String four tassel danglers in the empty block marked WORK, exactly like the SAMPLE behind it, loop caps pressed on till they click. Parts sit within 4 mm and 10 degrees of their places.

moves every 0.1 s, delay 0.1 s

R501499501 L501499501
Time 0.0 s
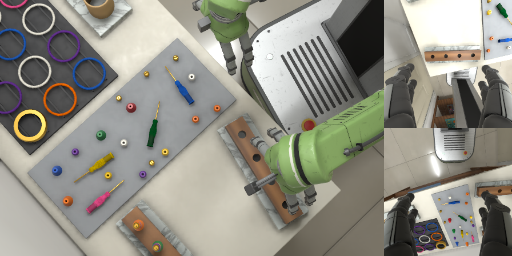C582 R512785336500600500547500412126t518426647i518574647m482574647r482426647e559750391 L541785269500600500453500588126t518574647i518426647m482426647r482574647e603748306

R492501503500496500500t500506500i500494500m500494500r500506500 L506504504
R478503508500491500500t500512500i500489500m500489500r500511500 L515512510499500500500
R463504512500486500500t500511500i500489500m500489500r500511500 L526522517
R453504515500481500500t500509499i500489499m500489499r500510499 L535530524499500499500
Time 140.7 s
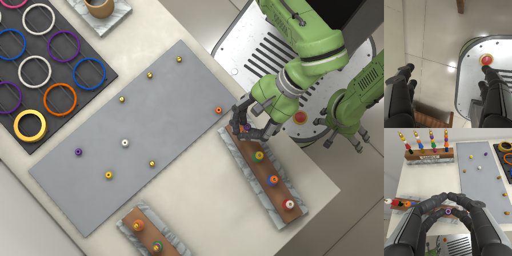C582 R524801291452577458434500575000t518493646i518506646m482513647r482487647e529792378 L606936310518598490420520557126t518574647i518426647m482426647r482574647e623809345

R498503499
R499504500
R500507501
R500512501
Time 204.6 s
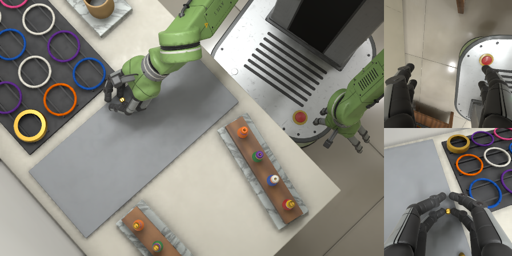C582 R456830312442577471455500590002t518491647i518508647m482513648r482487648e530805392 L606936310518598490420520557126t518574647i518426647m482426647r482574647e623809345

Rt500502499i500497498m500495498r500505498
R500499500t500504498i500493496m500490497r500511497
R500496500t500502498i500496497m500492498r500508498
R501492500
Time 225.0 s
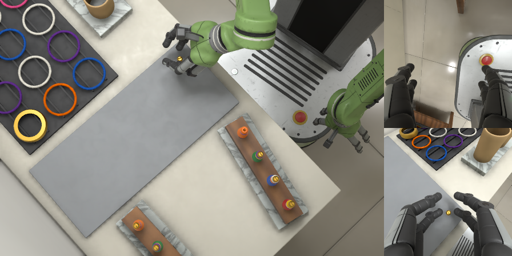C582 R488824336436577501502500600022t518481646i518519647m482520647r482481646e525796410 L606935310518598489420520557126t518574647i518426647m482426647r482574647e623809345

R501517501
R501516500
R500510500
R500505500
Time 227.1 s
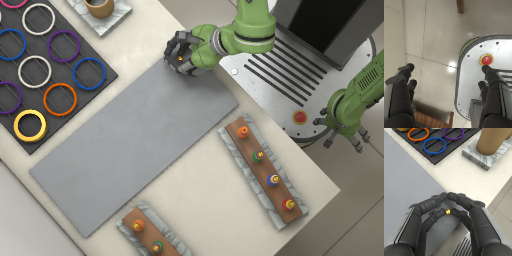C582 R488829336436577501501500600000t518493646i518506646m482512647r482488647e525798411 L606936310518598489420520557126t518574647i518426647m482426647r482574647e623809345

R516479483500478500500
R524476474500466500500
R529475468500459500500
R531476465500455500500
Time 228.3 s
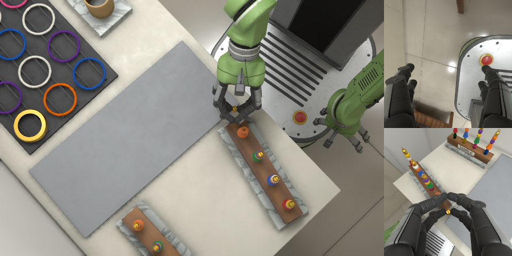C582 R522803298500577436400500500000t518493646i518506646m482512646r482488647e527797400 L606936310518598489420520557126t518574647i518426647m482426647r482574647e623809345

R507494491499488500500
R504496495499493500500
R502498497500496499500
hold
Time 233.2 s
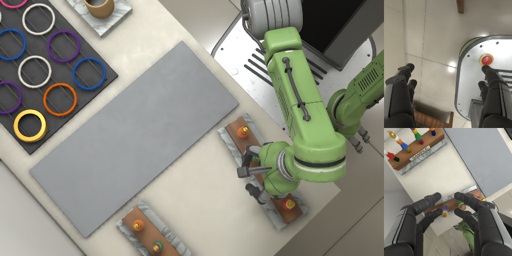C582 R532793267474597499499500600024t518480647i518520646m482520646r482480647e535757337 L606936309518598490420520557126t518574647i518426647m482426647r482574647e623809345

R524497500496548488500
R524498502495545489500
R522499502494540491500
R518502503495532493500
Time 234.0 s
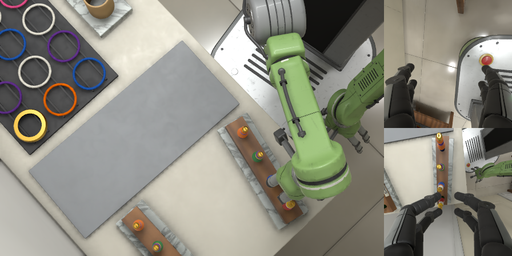C582 R548794267500600501584500554024t518480647i518520646m482520646r482480647e535758337 L606936310517598490420520557126t518574647i518426647m482426647r482574647e623809345

R501503501e500501502
hold
R500500502500500500500
hold
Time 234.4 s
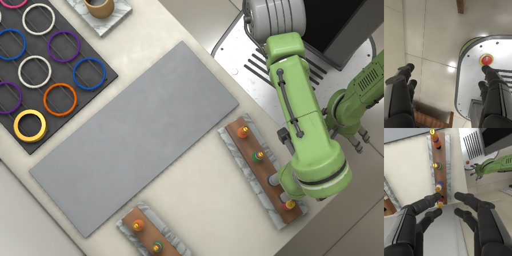C582 R549795266501600500585499552024t518480647i518520646m482520646r482480647e535759338 L606936309518598490420520557126t518574647i518426647m482426647r482574647e623809345

hold
R500499501
hold
hold
R500499502
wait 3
R499496501e500498500 L500497501e501498500
R499490501e500491500 L500490501e501491500
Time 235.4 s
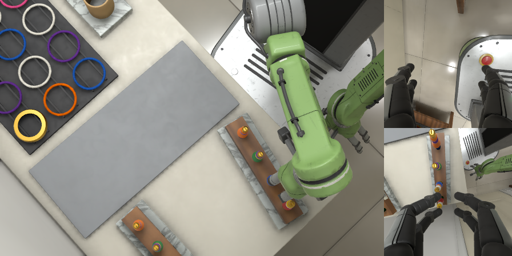C582 R549794267501600500585499552024t518480647i518520646m482520646r482480647e535758338 L606935310518598490420520557126t518574647i518426647m482426647r482574647e623808345

R500482501e500483501 L500482500e501484501
R500475502e500477500 L500476500e503480503
R500476502e500478500 L500477501e503480503
R499481501e500481500 L500481501e501482501
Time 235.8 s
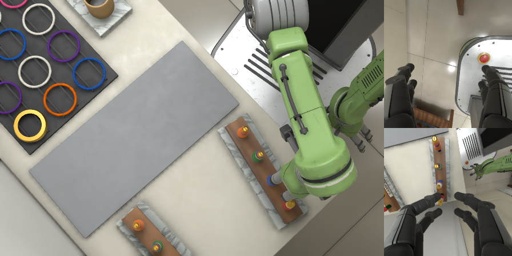C582 R549785267501600500585499552024t518480647i518520646m482520646r482480647e535749338 L606926309517598490420520557126t518574647i518426647m482426647r482574647e624800346

R499483501e500483500 L500482501e500483500
R499482501e500483501 L500482501e500482500
R500483501e500484501 L500483500e499483498
R500489502e500488501 L500489500e495485495
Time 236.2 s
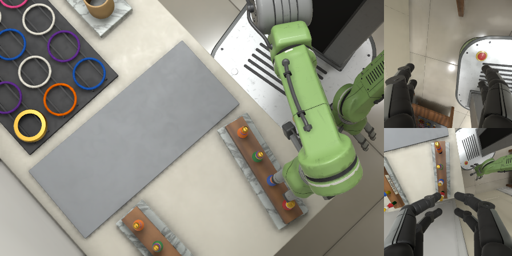C582 R549778267501600500585499552024t518480647i518520646m482520646r482480647e535742338 L606919309518598490420520557126t518574647i518426647m482426647r482574647e624793346

hold
hold
hold
hold
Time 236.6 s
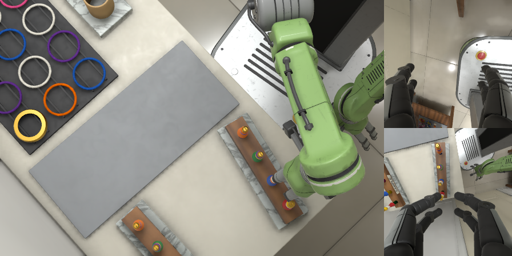C582 R549777267501600500585499552024t518480647i518520646m482520646r482480647e535741338 L606918309518598490420520557126t518574647i518426647m482426647r482574647e623791345

hold
R500491500t500495500i500505500m500505500r500495500
R500488498t500489500i500511500m500511500r500489500e501487498
R501505493t500485500i500516500m500515500r500485499e501495495
R502527487t500483500i500518500m500518500r500482499e502508492
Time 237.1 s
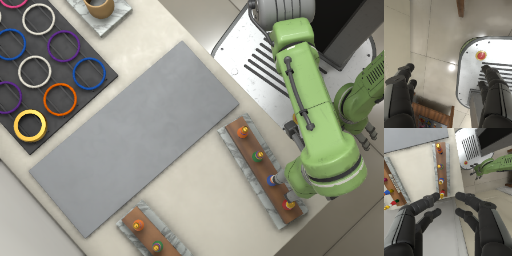C582 R549774266501600500585499552038t518473647i518526647m482527646r482474647e535738337 L606918309517598490420520557126t518574647i518426647m482426647r482574647e622790345

R503544483t500482500i500519500m500519500r500481500e502520490 Le502500502
R504552482t500482500i500519500m500519500r500481500
R503554487t500482500i500519500m500519500r500481500
R501552493t500482500i500519500m500519500r500481500
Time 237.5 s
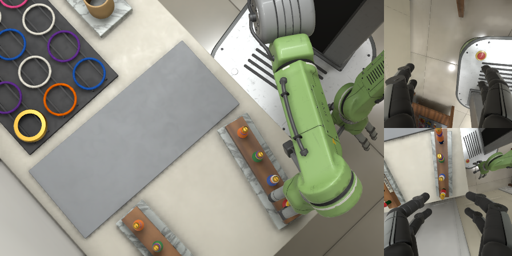C582 R551794258500600501585499552082t518451647i518548647m482548647r482452647e536748332 L606918309517598490420520557126t518574647i518426647m482426647r482574647e623791345

R500548499t500486500i500515500m500515500r500485500
R500543501
R500537502
R500531502
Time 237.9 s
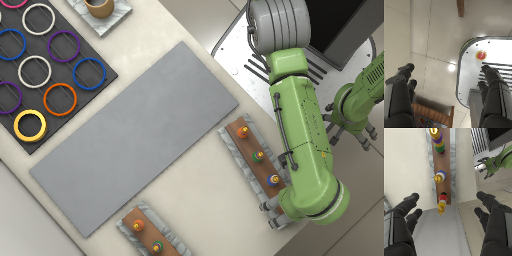C582 R551814257500600501585499552115t518434647i518566647m482565647r482435647e536758332 L606918309518598490420520557126t518574647i518426647m482426647r482574647e623791345

R500522501
R500514501
R500507501
R499503501 L499499501
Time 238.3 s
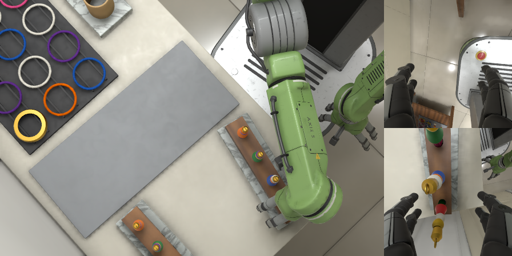C582 R551823257501600501585499552116t518434647i518566647m482566647r482434647e536761332 L606918309517598490420520557126t518574647i518426647m482426647r482574647e623791345

hold
hold
hold
R500505502
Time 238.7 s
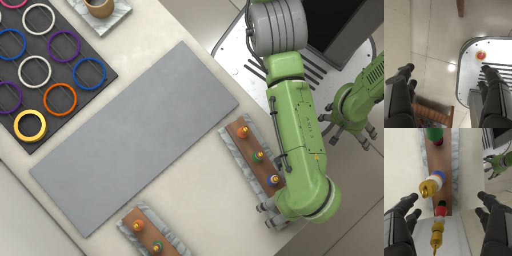C582 R551823257501600500585499552116t518434647i518566647m482566647r482434647e536761332 L606918309518598490420520557126t518574647i518426647m482426647r482574647e623791345

R501511503
R501514503
R500513502
R499513501
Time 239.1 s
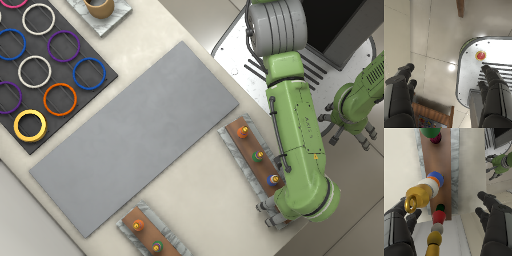C582 R551828257501600500585499552116t518434647i518566647m482566647r482434647e536763333 L606918309517598490420520557126t518574647i518426647m482426647r482574647e623791345

R499514502
R499515503
R499518505
R499519506
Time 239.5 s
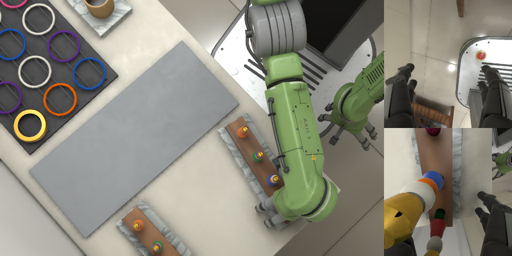C582 R551832256501600498585500552116t518434647i518566647m482566647r482434647e536764333 L606918310517598489420520557126t518574647i518426647m482426647r482574647e623791345

hold
R498512506
R498504505
R499497503
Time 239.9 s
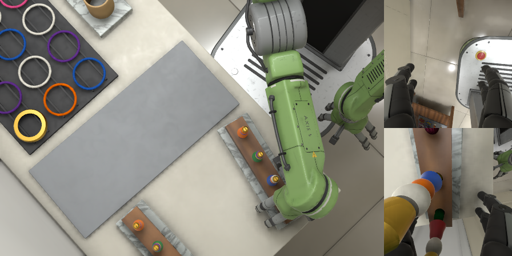C582 R551832257500600498585501552116t518434647i518566647m482566647r482434647e536764333 L606918310517598489420520557126t518574647i518426647m482426647r482574647e623791345

R499491502
R500487501
R499486503
R493491513
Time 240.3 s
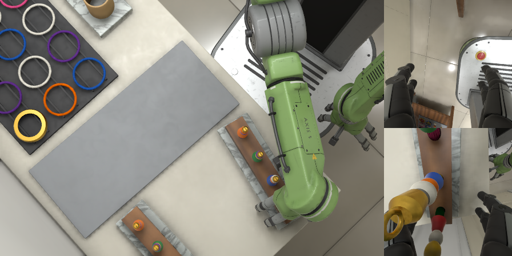C582 R551828257501600500585499552116t518434647i518566647m482566647r482434647e536763333 L606918309517598490420520557126t518574647i518426647m482426647r482574647e623791345

R486497523
R483500530
R483500529
R489505520
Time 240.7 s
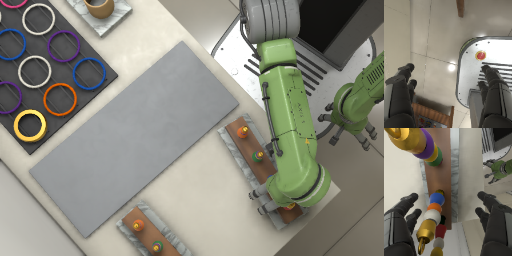C582 R545827267501600500585499552116t518434647i518566647m482566647r482434647e532768345 L606918310517598490420520557126t518574647i518426647m482426647r482574647e623791345

R495511509
R499513502
R500514501
R500514502
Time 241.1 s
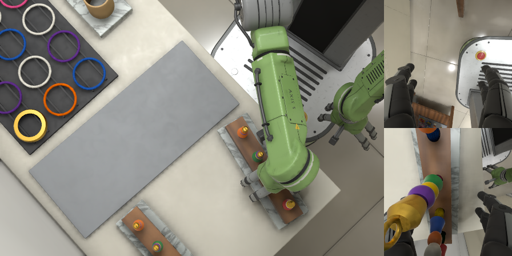C582 R543831270501600500585499552116t518434647i518566647m482566647r482434647e532770346 L606918310517598490420520557126t518574647i518426647m482426647r482574647e623791345

R499516504
R499517505
hold
R498510505
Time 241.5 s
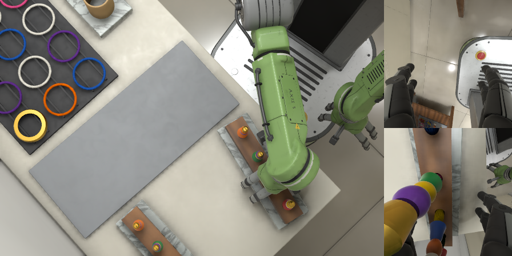C582 R544832270500600497585501552116t518434647i518566647m482566647r482434647e532771347 L606917310517598489420520557126t518574647i518426647m482426647r482574647e623791345

R499503504
R499496502
R500491501
R500487501
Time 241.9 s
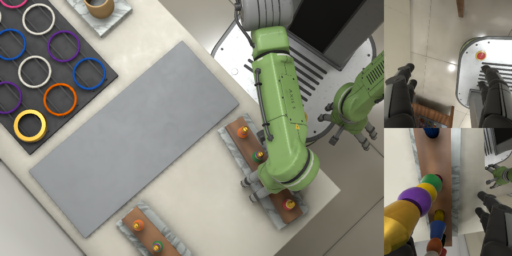C582 R543831270500600500585500552116t518434647i518566647m482566647r482434647e532770347 L606918309518598490420520557126t518574647i518426647m482426647r482574647e623791345

R499487503
R493492512
R487497522
R483500529
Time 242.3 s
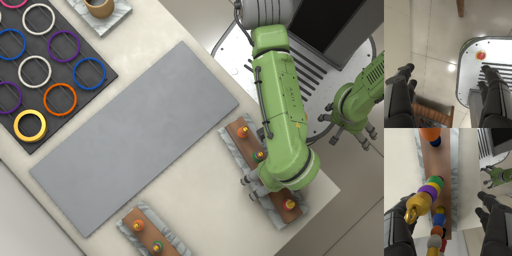C582 R541827273501600500585499552116t518434647i518566647m482566647r482434647e530770351 L606918309517598490420520557126t518574647i518426647m482426647r482574647e623791345

R483501529
R489505519
R495510508
R499513502
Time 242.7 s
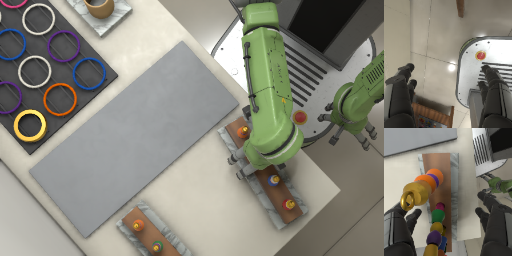C582 R536828283501600500585499552116t518434647i518566647m482566647r482434647e528772359 L606917310518598489420520557126t518574647i518426647m482426647r482574647e623791345

R500513500
R500513501e500501502
R500515504
R499516505
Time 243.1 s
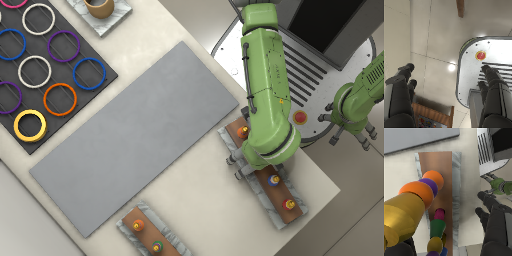C582 R536832282501600499585500552116t518434647i518566647m482566647r482434647e528773360 L606917310517598489420520557126t518574647i518426647m482426647r482574647e622790345

R499515505
R499509504
R499502503
R499496502
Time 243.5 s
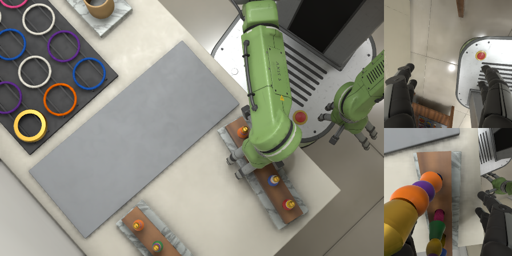C582 R536832283500600498585501552116t518434647i518566647m482566647r482434647e528773360 L606918310517598489420520557126t518574647i518426647m482426647r482574647e622790345

R500491501
R501488500
R499488502500500500500
R493492512
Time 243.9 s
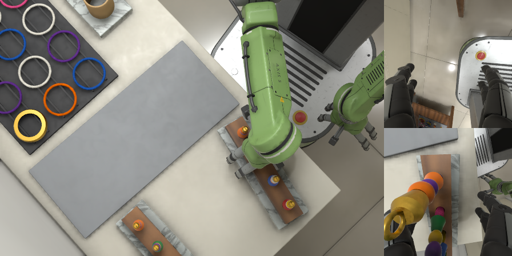C582 R536828283501600500585500552116t518434647i518566647m482566647r482434647e528771360 L606918310518598490420520557126t518574647i518426647m482426647r482574647e623790345

R487497523
R483499529
R483501529
R489506520
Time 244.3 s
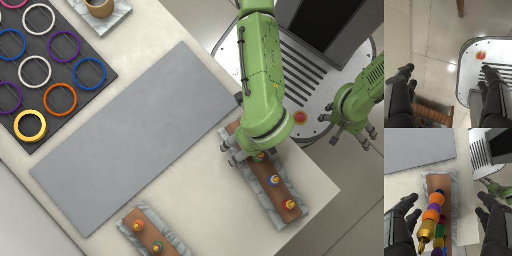C582 R530827292501600499585500552116t518434647i518566647m482566647r482434647e526772371 L606918310517598490420520557126t518574647i518426647m482426647r482574647e623790345

R495510509
R499512502
R500513500
R500513501
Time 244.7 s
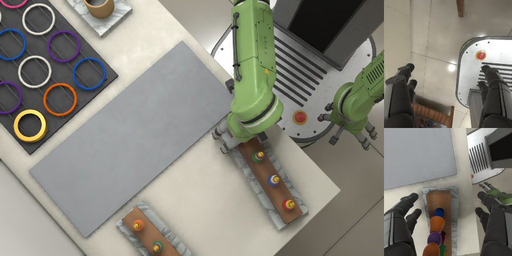C582 R528831296501600500585500552116t518434647i518566647m482566647r482434647e526774373 L606918310518598490420520557126t518574647i518426647m482426647r482574647e623790345

R500514503
R500515504
hold
R499508504
